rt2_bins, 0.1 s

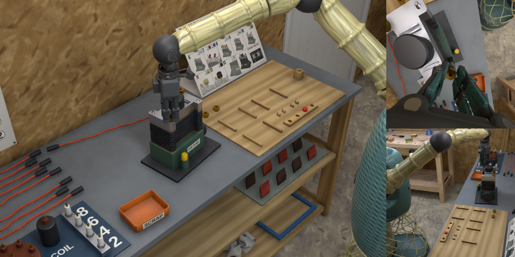R 782 116 242, 1 -1 -100, -62 78 -1, 22. Camera 92 1217 1197, 38 -69 -62, -88 -48 -1

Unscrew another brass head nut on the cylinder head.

0 129 128 128 128 128 169 255
